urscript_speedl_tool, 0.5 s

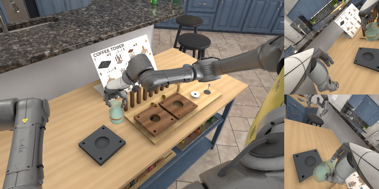R -102 621 650, 1 100 0, -99 1 14, 26, tips 14 21 134, 17 76 135, 7 49 68, -11 47 60. L -347 573 450, 0 100 0, 28 0 -96, 60, tips 12 -13 134, 26 -89 135, 7 -89 135, -11 -44 71. Base. Camera 836, 2 65 76, 100 -2 0

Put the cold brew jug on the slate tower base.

speedl(in_tool([0.124, 0.110, 0.083, 0.00, -0.01, -0.34]), a=5) # right
rq_move(229) # right
set_thumb([0.000, 0.000, 0.000]) # right
set_index([0.000, 0.000, 0.000]) # right
set_middle([0.000, 0.000, 0.000]) # right
set_ring([0.000, 0.000, 0.000]) # right
speedl(in_tool([0.000, 0.001, 0.001, 0.00, 0.00, 0.00]), a=5) # left
rq_move(107) # left
set_thumb([0.000, 0.000, 0.000]) # left
set_index([0.000, 0.000, 0.000]) # left
set_middle([0.000, 0.000, 0.000]) # left
set_ring([0.000, 0.000, 0.000]) # left
set_base([0.000, 0.000, 0.000])
